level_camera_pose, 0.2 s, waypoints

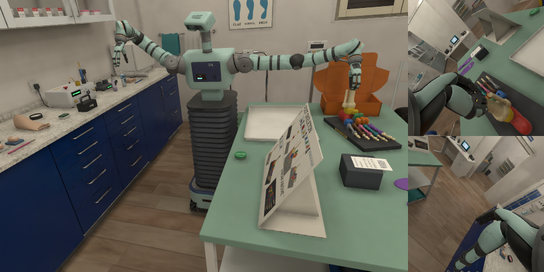R -474 204 1426, 0 100 0, -27 0 -96, 81, tips 13 -10 103, 18 89 104, 3 90 105. L 725 382 1241, 0 100 -1, 13 1 99, 24, tips 13 -21 104, 18 -57 105, 4 -59 105. Base. Camera 600, -3 44 90, 100 8 0
R381551607500600500473500404081t500500500i500500500m500500500 L681596560500600499513501599024t500500500i500500500m500500500 B500500500

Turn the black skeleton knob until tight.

R382551606500600500473500404081 L682595560500600499513501599022t500501500i500499500m500499500
